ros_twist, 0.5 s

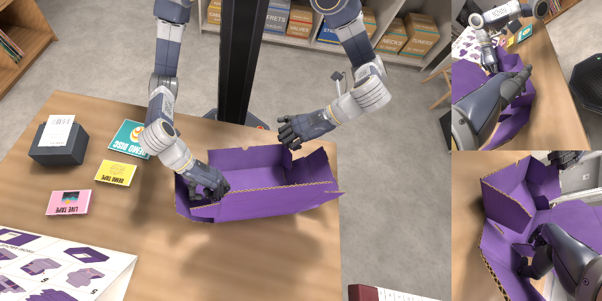R 556 -123 805, 53 3 -85, -6 100 0, 20, tips 17 22 106, 17 72 108, 6 43 74, -10 41 66, -22 39 60. L 387 139 853, 0 0 -100, -9 100 0, 0, tips 64 -96 80, 23 -67 98, 4 -70 103, -12 -65 98, -30 -58 85. Base. Camera 786 -120 1475, -50 6 -86, 3 100 5

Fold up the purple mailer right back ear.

right_twist: {linear: {x: 0.000, y: 0.000, z: 0.000}, angular: {x: 0.00, y: 0.00, z: 0.00}}
right_gripper: {position: 0.021}
right_thumb: {thumb_x: 0.000, thumb_y: 0.000, thumb_z: 0.000}
right_index: {index_x: 0.000, index_y: 0.000, index_z: 0.000}
right_middle: {middle_x: 0.000, middle_y: 0.000, middle_z: 0.000}
right_ring: {ring_x: 0.000, ring_y: 0.000, ring_z: 0.000}
right_little: {little_x: 0.000, little_y: 0.000, little_z: 0.000}
left_twist: {linear: {x: 0.059, y: 0.008, z: -0.028}, angular: {x: 0.00, y: 0.00, z: 0.01}}
left_gripper: {position: 0.000}
left_thumb: {thumb_x: 0.000, thumb_y: 0.000, thumb_z: 0.000}
left_index: {index_x: 0.000, index_y: 0.000, index_z: 0.000}
left_middle: {middle_x: 0.000, middle_y: 0.000, middle_z: 0.000}
left_ring: {ring_x: 0.000, ring_y: 0.000, ring_z: 0.000}
left_little: {little_x: 0.000, little_y: 0.000, little_z: 0.000}
cmd_vel: {linear: {x: 0.000, y: 0.000}, angular: {z: 0.000}}
